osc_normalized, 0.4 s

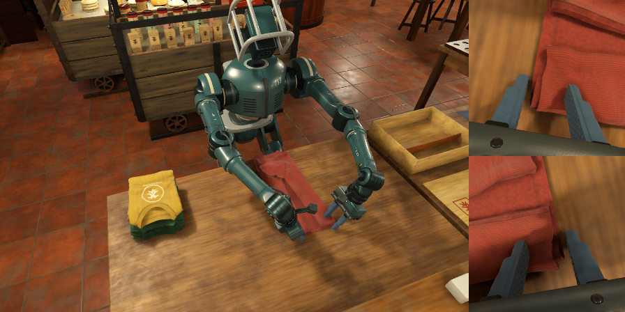R 639 -77 818, -3 44 -90, 100 -1 -4, 41. L 637 53 818, -3 -44 -90, -100 0 3, 41. Base. Camera 1102 -439 1691, -70 22 -68, 31 95 -2

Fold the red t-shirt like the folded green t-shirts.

[0.006, -0.001, 0.002, 0.000, 0.000, 0.000, 0.32, -0.004, 0.000, 0.003, -0.003, 0.001, 0.000, 0.33, 0.000, 0.000, 0.000]
